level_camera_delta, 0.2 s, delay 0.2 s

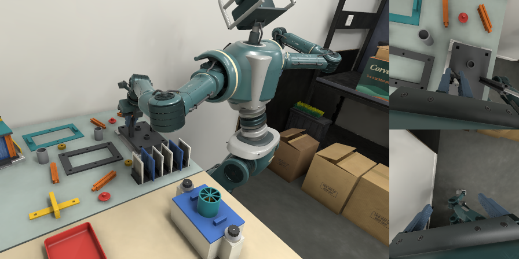R 471 396 1447, 0 100 0, 89 0 -46, 110. L -204 514 917, -23 92 31, 80 0 60, 18. Base. Camera 613, 5 49 87, 99 -11 0

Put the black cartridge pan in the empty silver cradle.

R500500500 L500503501500500500482 B500500500
